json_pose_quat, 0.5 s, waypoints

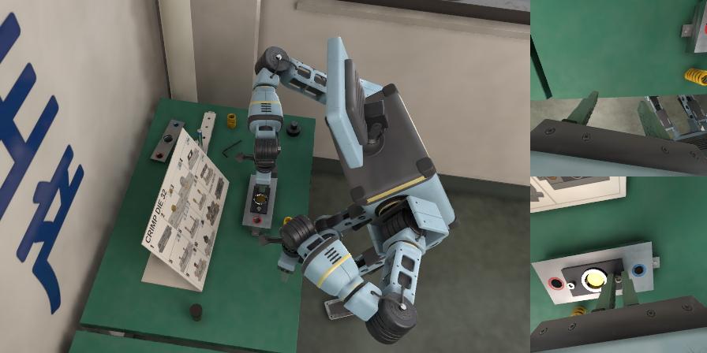R 437 -62 905, -1 0 -100, -25 -97 1, 12. L 422 278 976, 0 1 -100, -55 -83 -1, 70. Base. Camera 679 842 2260, -16 -57 -81, -98 18 6
{"right": {"position": [0.437, -0.062, 0.905], "rotation": [0.002, 0.992, -0.128, -0.004], "gripper": 0.012}, "left": {"position": [0.422, 0.278, 0.976], "rotation": [0.005, -0.958, 0.288, 0.003], "gripper": 0.070}, "base": [0.000, 0.000, 0.000]}

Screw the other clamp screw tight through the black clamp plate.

{"right": {"position": [0.438, -0.062, 0.906], "rotation": [0.003, 0.767, -0.642, -0.001], "gripper": 0.000}}
